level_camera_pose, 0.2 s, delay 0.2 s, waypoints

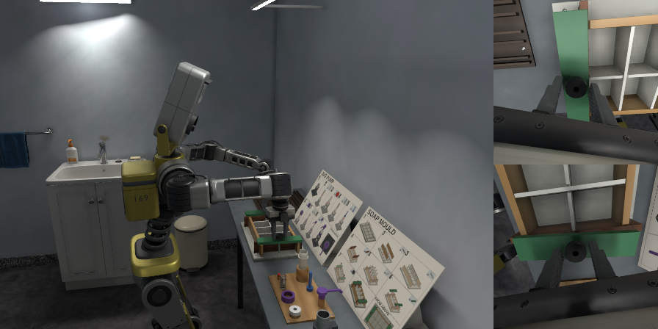R 134 720 1373, 0 100 0, 96 0 29, 39. L 86 720 1647, 0 100 0, -12 0 -99, 39. Base. Camera 1620, 0 29 96, 100 0 0
R533680593500600500596500529039 L521680662500600500488500401039 B500500500

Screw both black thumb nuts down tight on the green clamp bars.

R533680593500600500572500569039 L522680662500600500532500405039
